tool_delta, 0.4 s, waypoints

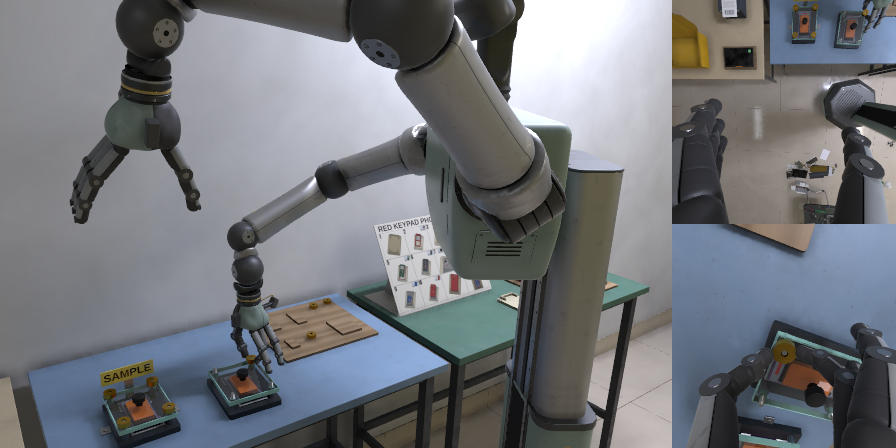R -206 744 1296, 0 100 1, 82 0 -57, 23, tips 0 -21 144, 23 78 145, 0 20 147, -23 79 145. L -264 202 751, -20 97 16, 86 9 50, 126, tips 0 76 145, 23 -74 147, 0 -74 147, -23 -74 147. Base. Camera 1588, 0 29 96, 100 -1 0

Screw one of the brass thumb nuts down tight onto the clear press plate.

R500500500500500501513t500492500i500516491m500506500r500514492 L500500500 B500500500
